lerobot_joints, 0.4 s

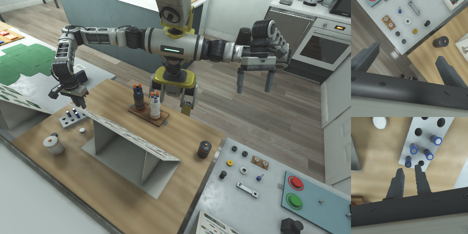R joints 94 76 -95 104 90 -89 -149, 406 -390 82, 0 -1 -100, -5 -100 1, 22. L joints 135 85 -89 127 -85 110 -121, 337 373 304, 45 16 -88, 34 -94 0, 110. Torso joints 378. Base. Camera 901 140 704, -65 -7 -75, -19 98 7
{"right_j1.pos": 93.9, "right_j2.pos": 75.8, "right_j3.pos": -94.8, "right_j4.pos": 103.8, "right_j5.pos": 90.4, "right_j6.pos": -89.0, "right_j7.pos": -149.3, "right_grip.pos": 20, "left_j1.pos": 134.5, "left_j2.pos": 84.8, "left_j3.pos": -89.3, "left_j4.pos": 126.7, "left_j5.pos": -85.0, "left_j6.pos": 109.7, "left_j7.pos": -120.7, "left_grip.pos": 100, "t1.pos": 378.3, "forward.pos": 0.0, "left.pos": 0.0, "turn_left.pos": 0.0}

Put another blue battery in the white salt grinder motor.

{"right_j1.pos": 91.0, "right_j2.pos": 75.6, "right_j3.pos": -95.8, "right_j4.pos": 103.9, "right_j5.pos": 88.8, "right_j6.pos": -85.5, "right_j7.pos": -148.9, "right_grip.pos": 20, "left_j1.pos": 134.5, "left_j2.pos": 84.8, "left_j3.pos": -89.3, "left_j4.pos": 126.8, "left_j5.pos": -85.0, "left_j6.pos": 109.7, "left_j7.pos": -120.7, "left_grip.pos": 100, "t1.pos": 378.3, "forward.pos": 0.0, "left.pos": 0.0, "turn_left.pos": 0.0}
